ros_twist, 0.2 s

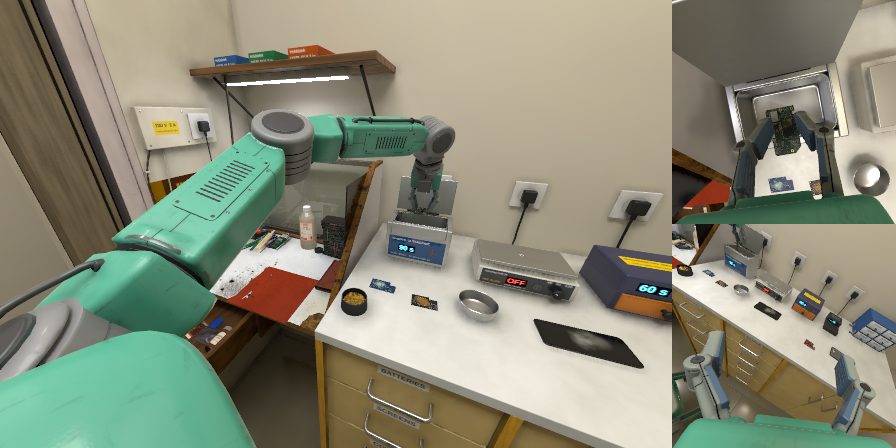R 412 -330 424, 68 62 -40, 71 -69 15, 116. L 722 399 295, 37 18 -91, 43 -90 0, 29. Base. Head 49 24. Camera 104 71 538, 59 69 -42, 76 -66 0

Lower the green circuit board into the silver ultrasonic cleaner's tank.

right_twist: {linear: {x: 0.000, y: 0.000, z: 0.000}, angular: {x: 0.00, y: 0.00, z: 0.00}}
right_gripper: {position: 0.116}
left_twist: {linear: {x: 0.006, y: 0.004, z: -0.005}, angular: {x: 0.00, y: 0.00, z: 0.00}}
left_gripper: {position: 0.027}
cmd_vel: {linear: {x: 0.000, y: 0.000}, angular: {z: 0.00}}
head: {pan: 0.00, tilt: 0.00}
